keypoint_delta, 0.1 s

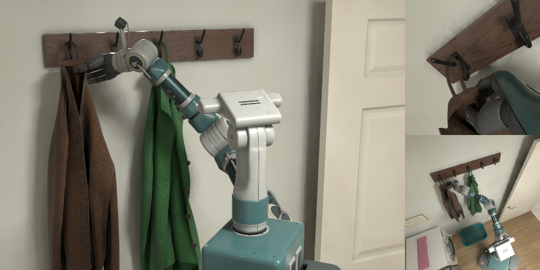R -368 193 1574, -95 29 -12, -11 6 99, 13, tips 16 43 121, 20 69 125, 4 73 125, -13 81 122, -28 79 109. Camera 1942, 0 24 97, 100 1 0

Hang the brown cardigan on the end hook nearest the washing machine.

R496512506498499516501494492t505523487i500490498m501489497r501497500l500498500
